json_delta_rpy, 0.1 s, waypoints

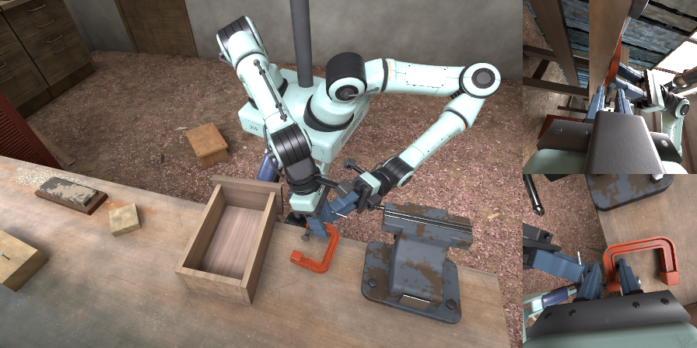R 306 319 20, -6 34 -94, 98 19 1, 33. L 249 316 8, 94 -33 4, -2 7 100, 22. Camera 672 487 589, -52 -48 -71, -61 79 -9

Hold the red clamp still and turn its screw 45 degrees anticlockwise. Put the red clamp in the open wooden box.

{"right": {"position": {"x": -0.2, "y": 0.3, "z": -2.1}, "rotation": {"roll": 0.5, "pitch": 0.2, "yaw": -0.3}}, "left": {"position": {"x": 1.6, "y": -0.4, "z": 0.2}, "rotation": {"roll": -0.1, "pitch": 0.1, "yaw": 0.1}}}
